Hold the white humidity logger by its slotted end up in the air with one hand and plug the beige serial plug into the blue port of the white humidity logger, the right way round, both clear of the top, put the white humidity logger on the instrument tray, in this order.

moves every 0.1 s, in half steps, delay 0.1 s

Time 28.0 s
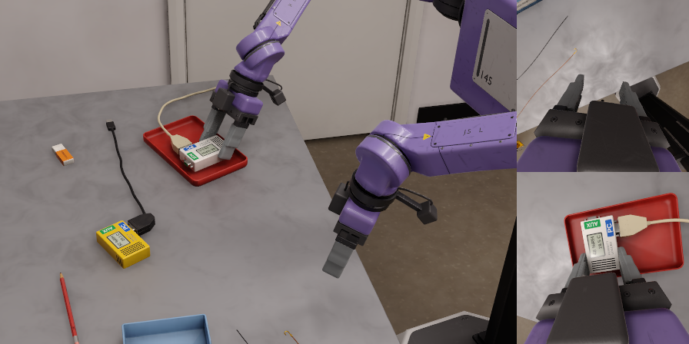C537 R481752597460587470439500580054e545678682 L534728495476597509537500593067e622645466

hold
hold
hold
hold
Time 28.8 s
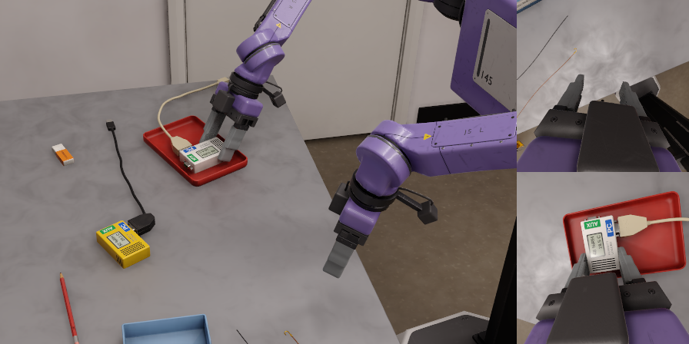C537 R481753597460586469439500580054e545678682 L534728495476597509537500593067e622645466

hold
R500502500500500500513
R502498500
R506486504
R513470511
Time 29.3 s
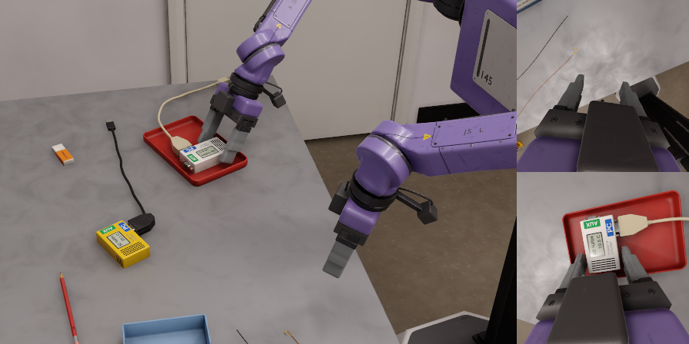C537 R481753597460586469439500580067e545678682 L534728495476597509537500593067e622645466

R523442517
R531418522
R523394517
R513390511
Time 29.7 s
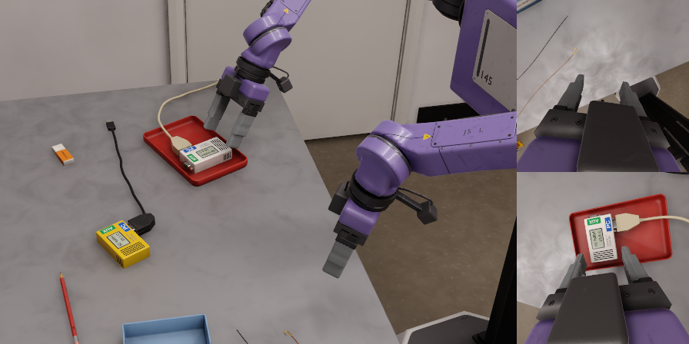C537 R485741601460586469440500580067e550676688 L534728495476597509537500593067e622645466

R506406502
R504434500
R502462500
hold
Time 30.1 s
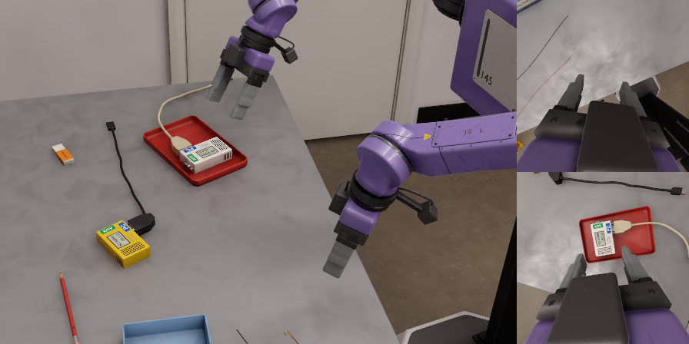C537 R486728601460586469439500580067e552674689 L534728495476597509537500593067e622645466

hold
hold
hold
hold
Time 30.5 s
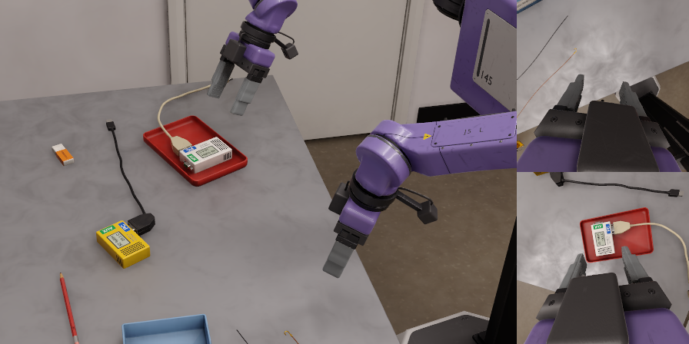C537 R486727601460586469439500580067e552674689 L534728495476597509537500593067e622645466

hold
hold
hold
hold
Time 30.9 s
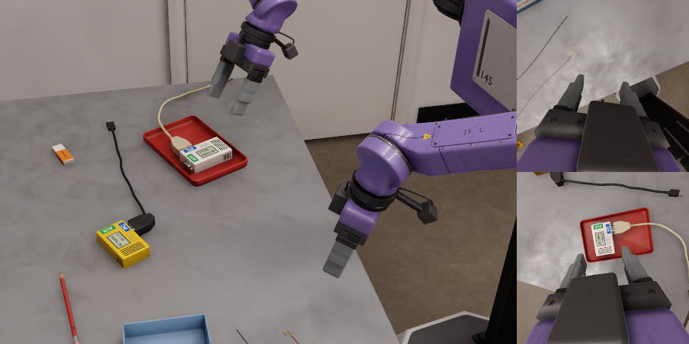C537 R486727601460586469439500580067e552674689 L534728495476597509537500593067e622645466

hold
hold
hold
hold
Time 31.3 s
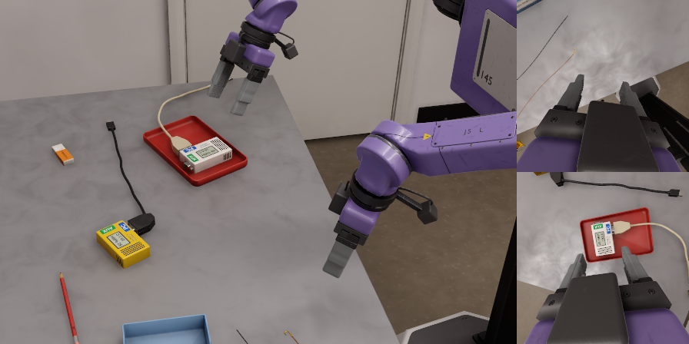C537 R486727601460586469439500580067e552674689 L534728495476597509537500593067e622645466

done
